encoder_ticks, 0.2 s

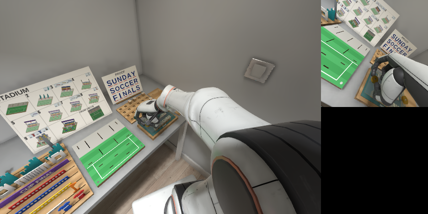R joints 12 -14 140 34 35 -78, 474 8 42, 0 0 -100, 92 40 0, 2, tips 10 50 155, 38 82 157, 9 63 98, -14 59 88, -31 58 80. Torso joints 370. Camera 16 125 637, 66 -27 -70, -38 -92 0
2186,1884,3638,2435,2451,1164,2,10,50,155,38,82,157,9,63,98,-14,59,88,-31,58,80,370

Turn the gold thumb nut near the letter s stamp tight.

2186,1885,3638,2435,2451,1164,0,20,53,153,32,79,154,9,63,98,-14,59,87,-30,58,80,370
